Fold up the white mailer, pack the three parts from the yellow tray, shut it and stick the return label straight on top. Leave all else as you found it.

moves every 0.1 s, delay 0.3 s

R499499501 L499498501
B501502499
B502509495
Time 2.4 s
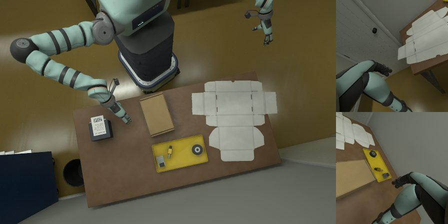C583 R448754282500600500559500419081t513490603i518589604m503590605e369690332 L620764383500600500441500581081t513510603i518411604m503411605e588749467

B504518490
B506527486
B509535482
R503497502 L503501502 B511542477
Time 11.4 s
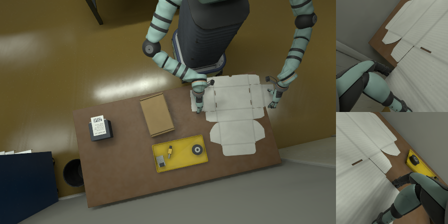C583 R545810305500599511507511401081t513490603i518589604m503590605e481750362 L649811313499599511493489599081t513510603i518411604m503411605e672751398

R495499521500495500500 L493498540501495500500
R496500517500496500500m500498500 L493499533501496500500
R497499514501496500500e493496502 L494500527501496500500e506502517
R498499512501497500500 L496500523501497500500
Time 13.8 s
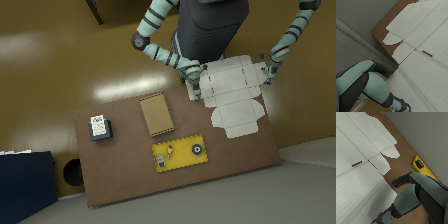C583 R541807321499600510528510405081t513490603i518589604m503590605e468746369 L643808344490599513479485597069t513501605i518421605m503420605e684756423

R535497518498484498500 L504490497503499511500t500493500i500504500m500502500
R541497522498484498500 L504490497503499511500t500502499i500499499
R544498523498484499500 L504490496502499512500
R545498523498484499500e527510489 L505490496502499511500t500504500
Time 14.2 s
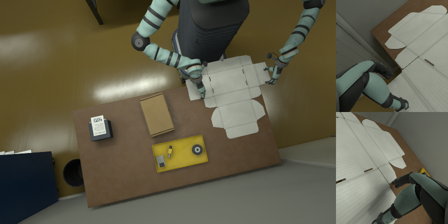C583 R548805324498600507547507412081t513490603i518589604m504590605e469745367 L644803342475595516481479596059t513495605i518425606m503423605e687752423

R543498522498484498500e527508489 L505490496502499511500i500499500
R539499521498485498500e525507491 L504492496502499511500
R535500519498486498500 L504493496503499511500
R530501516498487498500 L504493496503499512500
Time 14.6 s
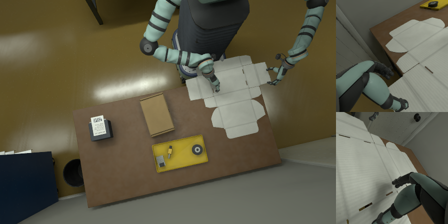C583 R567805333498600503567504426081t513490603i518589604m504590605e480750363 L645799341458589519483472594061t513497604i518424605m503423605e689749423

R526503514499488499500 L504494496502499512500
R522505512499489499500 L504495495502499511500
R517506509499490499500 L503497495503499511500
R511507506499492499500 L502498496503499511500
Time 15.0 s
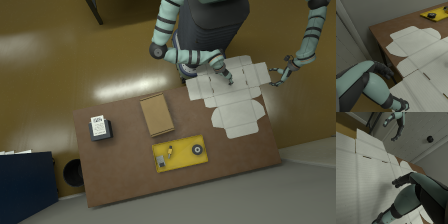C583 R583806341500600500582500443081t513490603i518589604m504590605e490753360 L647796339443579522488465593062t513498605i518423605m503423605e689748422

R505507503499495499500 L501499496502499511500
R502506502499497499500 L501500496502499511500
R500504502498499499500 L501500496503499511500
R498502502495500498500 L500500495503499511500
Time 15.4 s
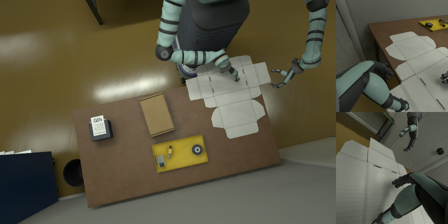C583 R591809345501600499590498456081t513490603i518589604m504590605e497754359 L648795336430567524493460591062t513498605i518423605m503423605e688749420

R498501502491500497500 L500501495502499511500
R498501503487500497500 L500502496502499511500
R498501503485500497500 L500503496503499511500
R498500503485500496500 L499503495503499511500
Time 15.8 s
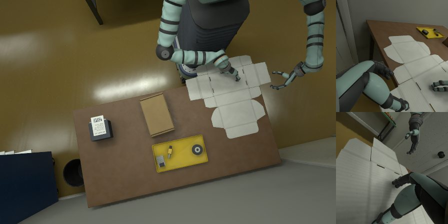C583 R592811345503600494591495458081t513489603i518589604m504590605e497756361 L649795334419552526499455589062t513498605i518423605m503423605e685752417

R498500504485500496500 L499504495502499511500
R498500503488500497500 L499505495502499511500
R499500502492500498500 L499505495503499511500
R499500501496501498500 L499506495503499511500
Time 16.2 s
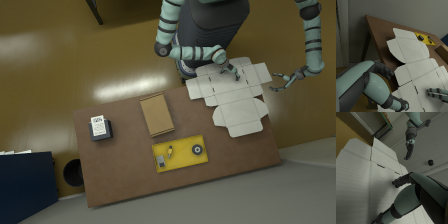C583 R592811346507596474590483461081t513489603i518589604m504590605e494762368 L649796332411536526507452588062t513498605i518423605m503423605e680754412

L499507495503499511500
L498506497502499508500
Rt500501500
L498499501500500501500
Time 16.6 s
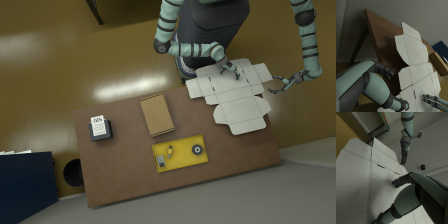C583 R592812346510592462590475463081t513489603i518589604m504590605e493766373 L649799329405518526514451586062t513498605i518423605m503423605e674755404

hold
hold
hold
hold
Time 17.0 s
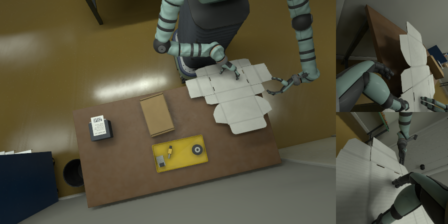C583 R592812346510592462589475463081t513489603i518589604m504590605e493766374 L648800328404510526518450585062t513498605i518423605m503423605e670754398

hold
hold
hold
Rt500502500
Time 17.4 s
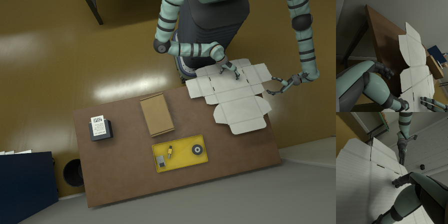C583 R592812346510592462589475463081t513489603i518589604m504590605e493766374 L648800328404510526518450585062t513498605i518423605m503423605e669754398

hold
Rt501502500
Rt501503500
Rt501504501
Rt501505501
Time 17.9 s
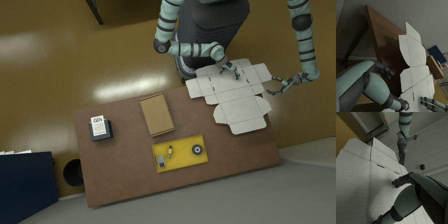C583 R592812346510592462589475463081t513489603i518589604m504590605e493766374 L648800328404510526517450585062t513498605i518423605m503423605e669754398

Rt501506502
Rt501507502
hold
Rt500505501
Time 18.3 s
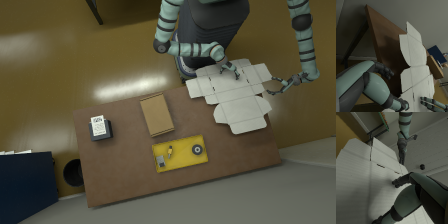C583 R592812346510592462589475463081t513490602i518589604m504590605e493766374 L648800328404510526517450585062t513498605i518423605m503423605e669754398

Rt500503500
Rt500502500
hold
Rt500501500
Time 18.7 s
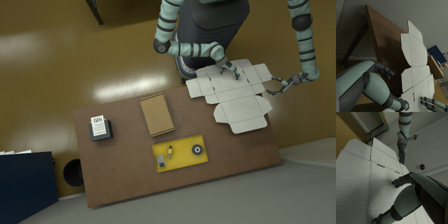C583 R592812346510592462589475463081t514493603i518589604m504590605e493766374 L648800328404510526517450585062t513498605i518423605m503423605e669754398

L498498501
L489500498499502500500
L477501494498505500500
Rt500502500 L467500492498507500500
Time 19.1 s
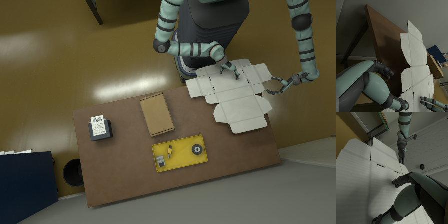C583 R592812346510592462589475463081t514493603i518589604m504590605e493766374 L648800328404510526517450585062t513498605i518423605m503423605e669754398

L461498491497507501500
L463496492497506501500
L468495494497506501500
R500499500503499501500t499501500e502494491 L478494497497506500500
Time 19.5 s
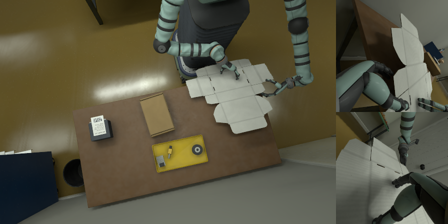C583 R592812346510592462589475463081t514493603i518589604m504590605e493766374 L637801325406510533524453585062t513498605i518423605m503423605e664753393

R500499499507499502500e503491486 L488495500497504499500
R501499498509500503500 L494495501497503499500
R501499498511501504500t499498501 L497495502497502499500
R500501497513501505500t500496501 L498496503496503498500
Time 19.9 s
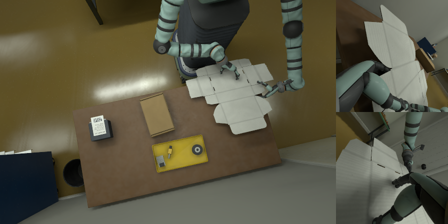C583 R592812346509594466590477463081t513493603i518589604m504590605e493765372 L626800323409511541532457584062t513498605i518423605m503423605e656752387

R500503496515500506500m500501501 L499498503495505496500i501503501
R500504496515500507500m500501502 L498499502494507494500
R500505497514501507500 L498500502494508493500i502506501
R499507498512501507500 L497500504493509493500i502508501
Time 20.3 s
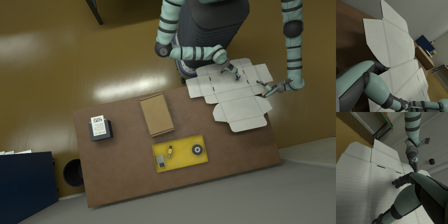C583 R592811346505598482591488459081t513490603i518589604m503589604e495761366 L625799323411516544535460585064t513498605i516420605m503423605e657753388

R499507498509500506500e511489488 L497498506492510494500i503510501
R499507499506500505500m500503503 L497496508491512495500i503511501
L497493510490513497500i503511501
Rm500504502 L497491512490513498500i503511501
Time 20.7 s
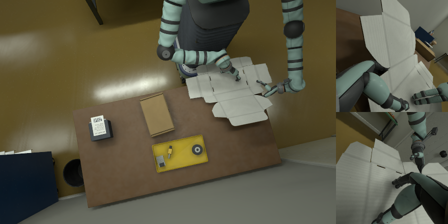C583 R592810345499600498591500458081t513490603i518589604m503588604e498756360 L625801324419529551540464584065t513498605i516418604m503423605e657751387

Rm500504501 L498491513491513498500i503510501
Rm500504500 L498492514491513498500
R499506501m499504500 L498493513491512498500
Rm499504500 L498495512492510498500
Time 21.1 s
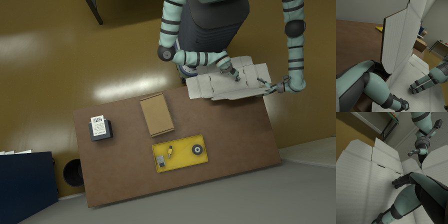C583 R592810345498600500591502458081t513490603i518589604m504588606e499754358 L625799328431541560553473580062t513498605i517423605m503423605e658751388

L498497512494508498500
Rm498504500 L498499511495506498500
L498500509495505498500i501504501
L499500506
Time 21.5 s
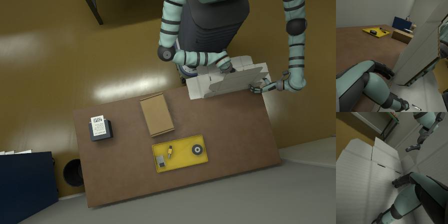C583 R592811345497600501591503458081t513490603i518589604m504590606e499754358 L624798333443551564564480574061t513498605i519426606m503423605e662753391

Rm498503500 Li500502500
hold
L500499501500501500500i499501500
Rm498502500 Li499500500
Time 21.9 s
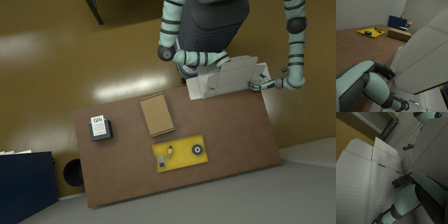C583 R592811345497600501591503458081t513490603i518589604m504590606e499754358 L624798336447556564568483572060t513498605i519427606m503423605e663755394

hold
L500500500501500501500t500498500i499501500m500502500
Rm498502500 L499500494503494502500t500495500i500503500m500505500
L497500487505487503500
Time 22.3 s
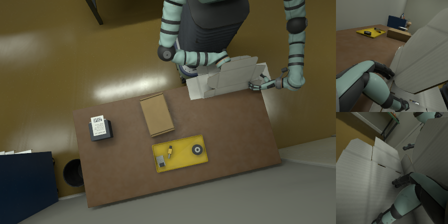C583 R592811345497600501591503458081t513490603i518589604m504590605e499754358 L624798336448556564568483571061t513498605i518426606m503423605e663755394

L498501485506483504500t500496500i500503500m500505500
Rm498501501 L499502487506483504500t500496500i500498500m500505500
L500503489507483504500t500496500
L500503491507483504500t499500500i500499500m499500500
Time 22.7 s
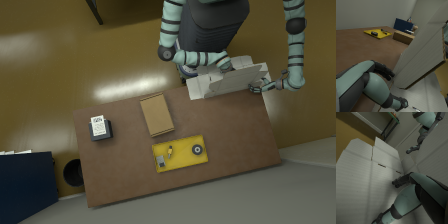C583 R592811345497600501591503459081t513490603i518589604m504591605e500754358 L623798332437551559559481578054t513494605i518429606m504427605e662755394

L501502494506482504500t500494500i499505500m500501500
L502502497506482504500t500495500
L507503500506484504500t500494500i500506500m500502500
L513503503505485503500t500495499i500506499m500503499
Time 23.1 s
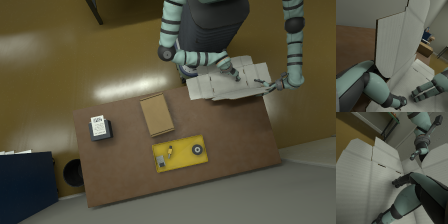C583 R592811345497600501591503459081t513490603i518589604m504590605e500754358 L623799326421541546539476589050t513491605i518427606m503431605e662757396

Rm498500501 L522504507505486502500t500502500i500503500m500501500
L528504510504487502500i500502500
L523501513501488500500
L514497515498490497500
